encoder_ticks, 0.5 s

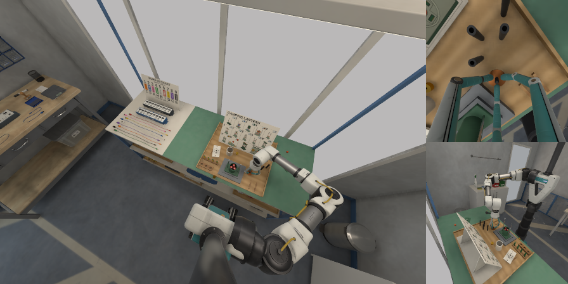R joints 75 39 -98 98 -105 74 46, 460 -106 31, 0 0 -100, -96 -27 0, 20, tips 0 -16 199, 15 8 200, -14 8 200. Torso joints 489. Base. Camera 37 19 1136, 43 20 -88, 42 -91 0
2896,2490,932,3160,852,2894,2571,20,0,-16,199,15,8,200,-14,8,200,489,0,0,2048

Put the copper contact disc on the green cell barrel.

2896,2491,932,3161,852,2894,2571,0,0,-8,200,6,4,200,-5,3,200,489,0,0,2048
